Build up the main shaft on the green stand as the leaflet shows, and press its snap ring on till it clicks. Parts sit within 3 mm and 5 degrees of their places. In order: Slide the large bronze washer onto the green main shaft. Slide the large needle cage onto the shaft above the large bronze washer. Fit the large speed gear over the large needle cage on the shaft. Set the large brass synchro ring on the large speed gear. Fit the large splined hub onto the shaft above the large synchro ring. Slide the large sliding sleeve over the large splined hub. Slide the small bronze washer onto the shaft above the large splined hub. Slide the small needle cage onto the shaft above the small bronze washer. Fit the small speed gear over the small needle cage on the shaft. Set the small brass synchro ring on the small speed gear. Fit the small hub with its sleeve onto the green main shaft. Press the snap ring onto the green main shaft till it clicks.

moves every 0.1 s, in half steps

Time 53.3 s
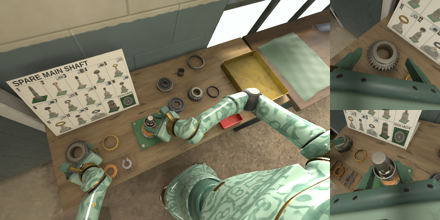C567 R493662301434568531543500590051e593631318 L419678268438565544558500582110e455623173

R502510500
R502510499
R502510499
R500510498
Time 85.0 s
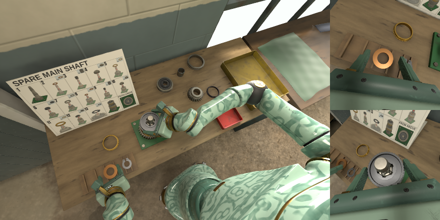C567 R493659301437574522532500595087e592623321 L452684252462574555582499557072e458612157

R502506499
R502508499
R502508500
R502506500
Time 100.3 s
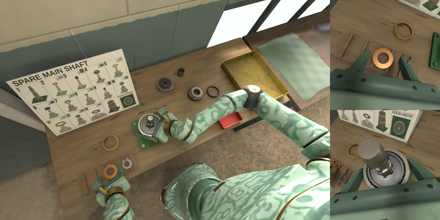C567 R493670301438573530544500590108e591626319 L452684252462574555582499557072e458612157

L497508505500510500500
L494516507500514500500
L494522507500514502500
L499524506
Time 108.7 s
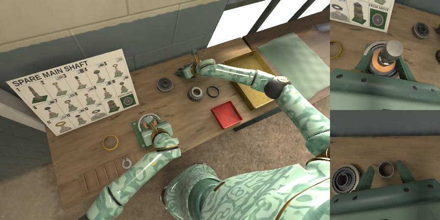C567 R536688390458576550576500565057e620625329 L494665303472574561591500542059e460623215

R500524500500500500460 L500506498498500500512
R502514499500500500460 L500502498
R500502498500500500460 L500492498
R500488498500500500490 L504482493
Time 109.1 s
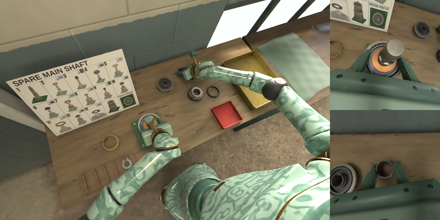C567 R536691390458576550576500565040e619627328 L494665302472574561591500542071e460623215

R499470494500500500490 L506472483500500500521
R493448484500498500490 L506450465500504500500
R487436468500496500500 L501434451498508500500
R476436445500494500500 L490432446496512499500
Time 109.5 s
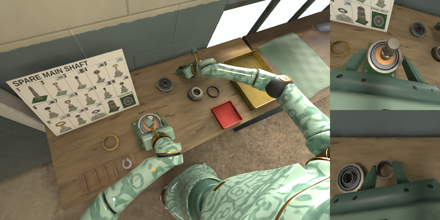C567 R535682387457576549575500566040e622623330 L495656296474575561592500539092e457618212

R470442427500492500500 L479442450497516497500
R464444416500490500500 L471462458497514497500
R463442411500490500500 L464482469496510499500
R462440409500490500500 L450510476496504499500
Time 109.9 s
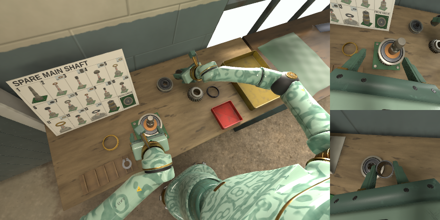C567 R528670370454575547571500571040e623619331 L489648287480577561595500530092e452611199

R462442409500490500500 L437534481496496499500
R460442408500490500500 L426554484496490499500
R460442408498490500500 L420566489496486499500
R460442408498490500500 L421572494498484500500
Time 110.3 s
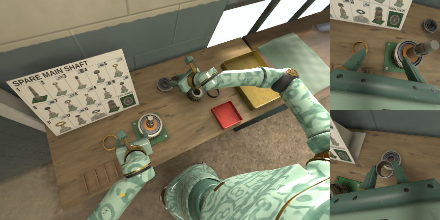C567 R520658352451575543566500575040e619615332 L474658284478579558593500536092e452614188

R460442406500490500500 L423576496498482500500
R460442406500490500500 L425578497498480500500
R460442408500488500500 L426578499498480500500
R460444408500488500500e445460491 L432578500498482500500
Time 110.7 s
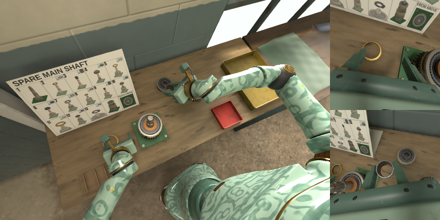C567 R512646333447575539560500580040e610609331 L458674284471580553588500548092e453619186

R458446408500488500500 L438572502498482500500
R456448407500488500500 L452554501500486500500
R455450411500488500500 L469534501500490500500
R459460421500486500500 L486516499
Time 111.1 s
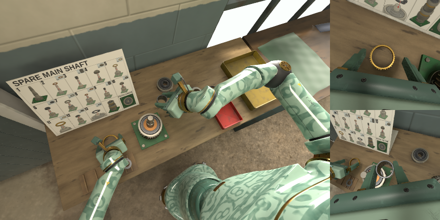C567 R502636314444575535553500585040e597601328 L448686284467581549583500556092e454624188

R460474433500486500500
R463492448500488500500
R466506459500488500500
R480518473
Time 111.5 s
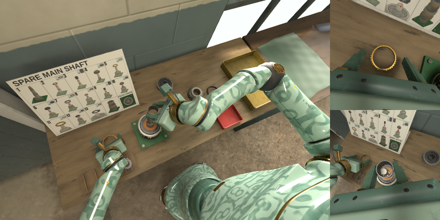C567 R494633302442576530545499589040e588599323 L447687284466581549582500557092e455624188

R491522488500496502500
R499516496
hold
hold
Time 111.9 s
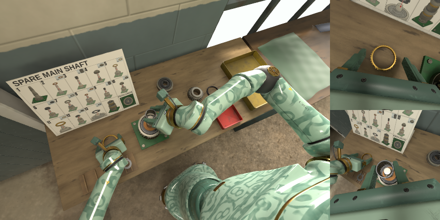C567 R493637301441575528543500590040e587602322 L447686284466580549582500557092e455624188

hold
R500510500
R500522500
R500540500
R500550500
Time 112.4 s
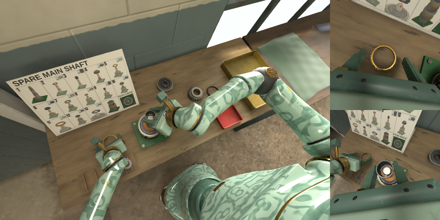C567 R493641301441576528543500590040e587605322 L447686284466580549582500557092e455624188

R502546500
R502532499
R502514499
R500504498
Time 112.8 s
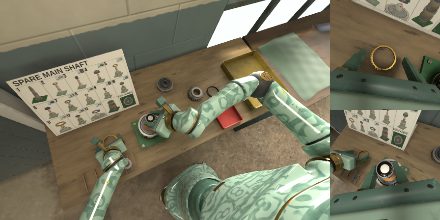C567 R493649301441575528543500590040e588609322 L447687285466580549582500557092e455624188

hold
R500498500
hold
R502502500
R502508500
R502510500
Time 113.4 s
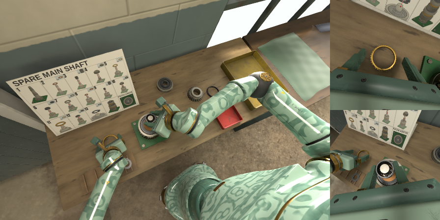C567 R493650301441575528543500590040e588610322 L447687284466580549582500557092e455624188

R500510500
R500510500
R500510498
R500512500
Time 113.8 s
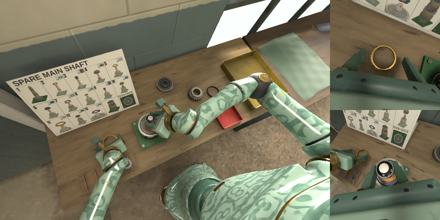C567 R493652301441576528543500590040e588611322 L447686284466580549582500557092e455624188

R502510500
R502508500
R500510500
R500510500
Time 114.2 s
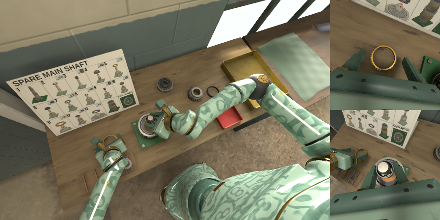C567 R493655301441576528543500590040e588613322 L447686284466580549582500557092e455624188

R500510500
R500510500
R500510500
R500510500
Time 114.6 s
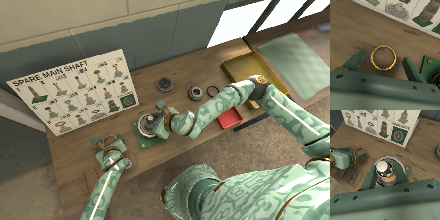C567 R493657301441576528543500590040e588614321 L447686284466580549582500557092e455624188

R500510500
R500510500
R500510500
R500510500
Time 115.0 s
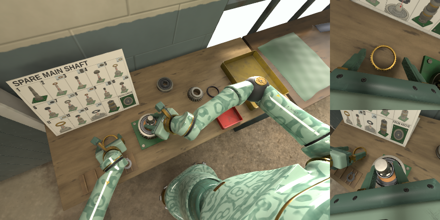C567 R493659301441576528543500590040e588616321 L447686284466580549582500557092e455624188

R500510500
R500510500
R500510500
hold
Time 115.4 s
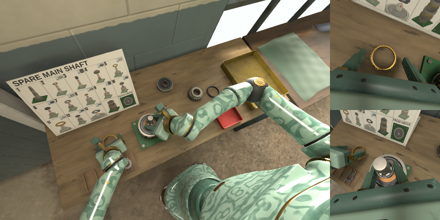C567 R493661301441575528543500590040e588617321 L447686284466580549582500557092e455624188

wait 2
R500502500500500500511
R502498500
R511486496
R522470493500500500540
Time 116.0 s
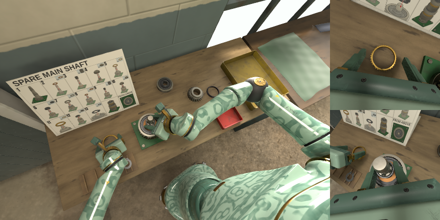C567 R493660301441575528543500590040e589616321 L447687284466581549582500557092e455624188

R545454492500500498540
R573444495499502498540
R575454512499504498536
R569476529497506495500
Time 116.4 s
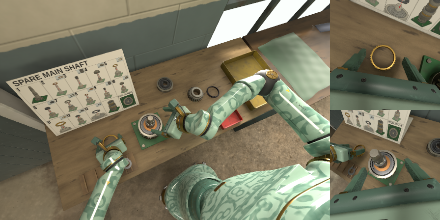C567 R505651301441576529544501590106e596610326 L448686285466580549582500557092e455624188

R571498548497508493500
R578514561497510495500
R580532570499512496500 L502498500
R579542574499514496500
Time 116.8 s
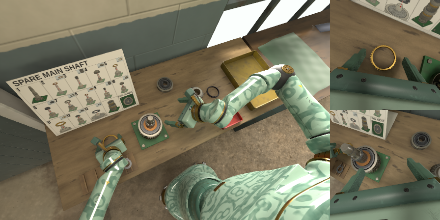C567 R520653313446578531550500586106e612610332 L447686285466580549582500557092e455624188

R576546578497514497500
R576546580499514498500
R576550580499514498500
R572550577499514498500
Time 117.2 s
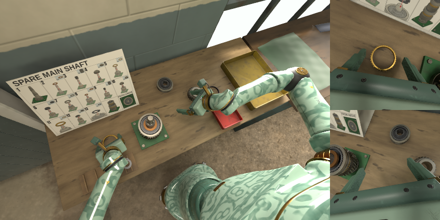C567 R536664329451580535559501581106e631614333 L447687285466580549582500557092e455624188

R570552578499516498500
R572554579499516498500
R570552576499514498500
R565548571500512498500
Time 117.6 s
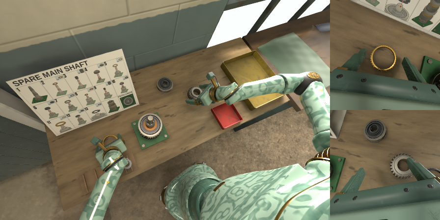C567 R550675346456581539567501574106e645617330 L447687285466580549582500557092e455624188

R551538555500510498500
R534526537500508498500
R516510518
hold
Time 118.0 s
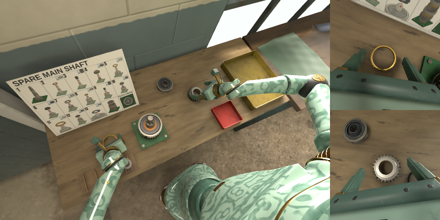C567 R558681354459581542571500571106e651618328 L447687285466580549582500557092e455624188

hold
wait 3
R498500500
hold
hold
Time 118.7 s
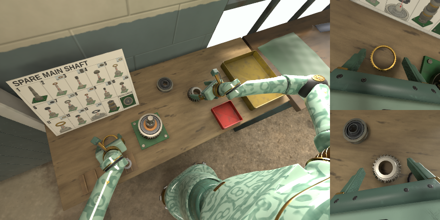C567 R558681354459581542571499571106e650618329 L447687285466580549582500557092e455624188

hold
R498502500500496502500
R496506501500490502500
R495512503500488500500
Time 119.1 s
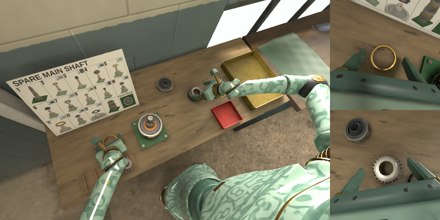C567 R557682355457581540568500574106e651618328 L447687285466580549582500557092e455624188

R493518504500486500500
R493524503
R498530501500496502500
R500532498
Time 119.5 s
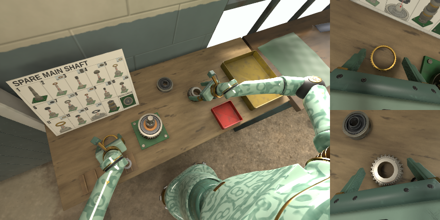C567 R556688355454581537564501577106e650620328 L447687285466580549582500557092e455624188

R500532498
R500528500
R502524499
R502514499
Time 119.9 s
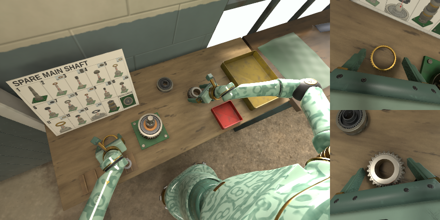C567 R556693355454581537564501577106e649623327 L447687285466580549582500557092e455624188

hold
hold
R500498500500500500460
R500498500500500500460
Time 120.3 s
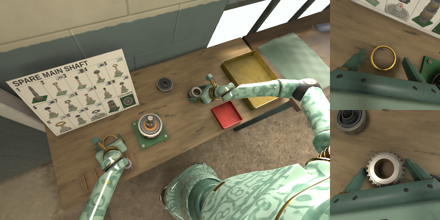C567 R556693355454581537564501577089e649623327 L447687285466580549582500557092e455624188

R500498500500500500460
R500498498500500500490
R500496498500500500490
R499484498500500500490
R497466497
R486438490502498500500
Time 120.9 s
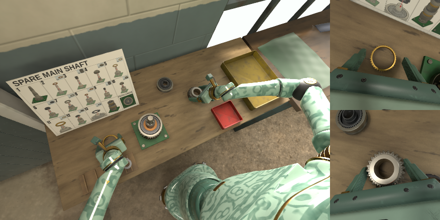C567 R556692355455581536564501577089e649622328 L447687285466581549582500557092e455624188

R474422479
R457414463501496502500
R441416453501494502500
R430418447501494502500
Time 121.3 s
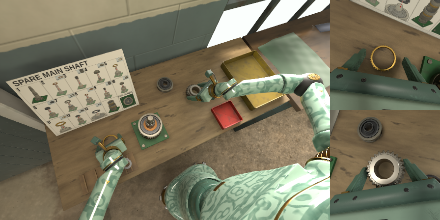C567 R548677349454581536562501579089e644618330 L447687285466580549582500557092e455624188

R427422446502494500500
R425422443502494500500
R425422443501494502500
R427422442501494502500
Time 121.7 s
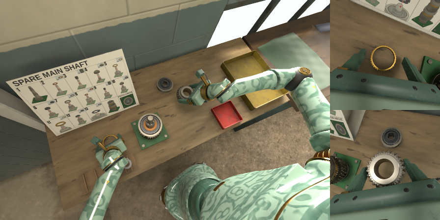C567 R533663338453581534559500581089e630613333 L447687285466581549582500557092e455624188

R429422444501494502500
R429424442501494502500
R430426440501494502500
R430430440500492502500
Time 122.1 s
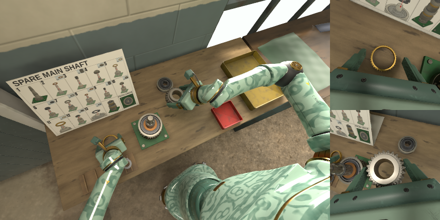C567 R518649326451581532555500583089e613606332 L447687285466581549582500557092e455624188

R428430438501492502500
R431434436501492502500
R432440433501490502500
R443456437500490502500
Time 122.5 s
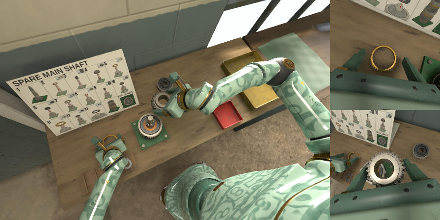C567 R503637313449581529550500587089e596598327 L447687285466581549582500557092e455624188

R454476444500490500500
R464496451502490500500
R472510454501492502500
R485520470500494502500
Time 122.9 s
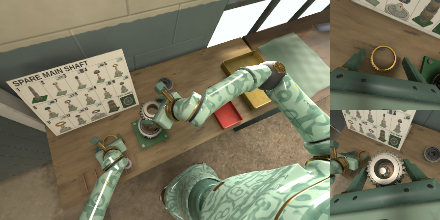C567 R494636303447581526544500590089e587597322 L447687285466581549582500557092e455624188

R493522484
R501512494
hold
R504492499
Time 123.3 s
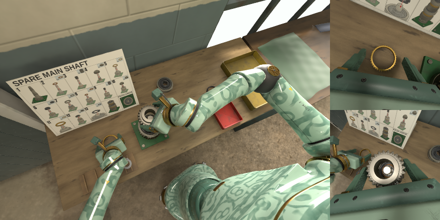C567 R493640301447581525543501590089e585600321 L447687285466581549582500557092e455624188

hold
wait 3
R504494499
hold
R505492497
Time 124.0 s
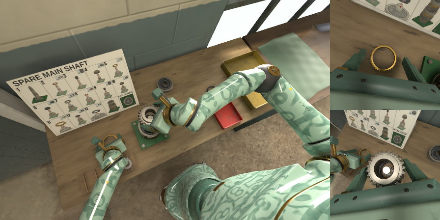C567 R493640301447581525543501590089e586600322 L447687285466581549582500557092e455624188

hold
hold
R503504497504500501500
R503516497
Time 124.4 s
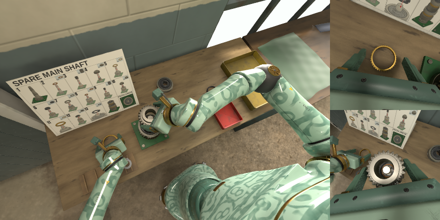C567 R493641301447581525543500590089e586600321 L447687285466581549582500557092e455624188

R503536497
R502544499
R504540499
R504526499
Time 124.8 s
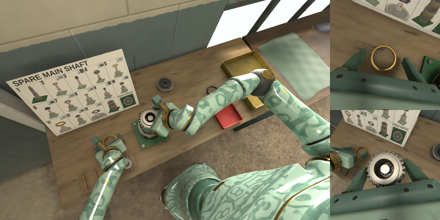C567 R493650301447581526543499590089e586606321 L447687285466581549582500557092e455624188

R503508497
hold
hold
hold
R504496499
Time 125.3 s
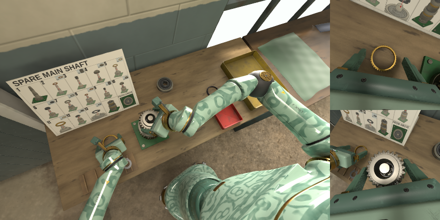C567 R493652301447581526543499590089e586607321 L447687285466581549582500557092e455624188

R504500501
R502502500
R502502500
R502504499
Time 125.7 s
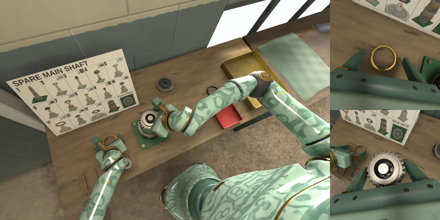C567 R493654301447581526543499590089e586608321 L447687285466581549582500557092e455624188

R502504499
R503504497
R502504499
R502504499
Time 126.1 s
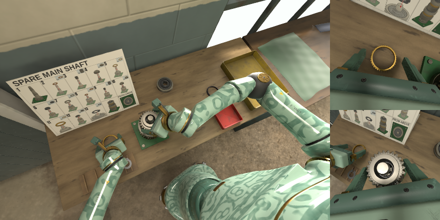C567 R493657301447581526543499590089e586610321 L447687285466581549582500557092e455624188

R502502499
R502502499
R502504499
R502504499
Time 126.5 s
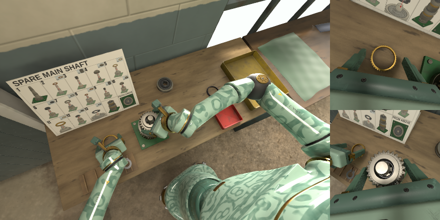C567 R493659301447581526543500590089e586611321 L447687285466581549582500557092e455624188

R502504499
R502504499
R502504499
R502504499
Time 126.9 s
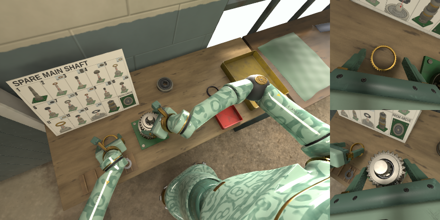C567 R493661301447581526543500590089e586612320 L447687285466581549582500557092e455624188

R502504499
R502504499
R502502499
R502504499
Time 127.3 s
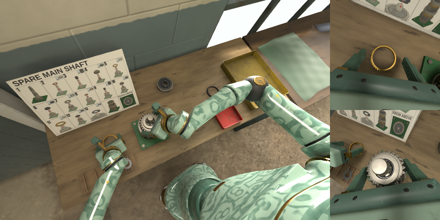C567 R493663301447581526543500590089e586614320 L447687285466581549582500557092e455624188

R502504499
R502502499
hold
hold
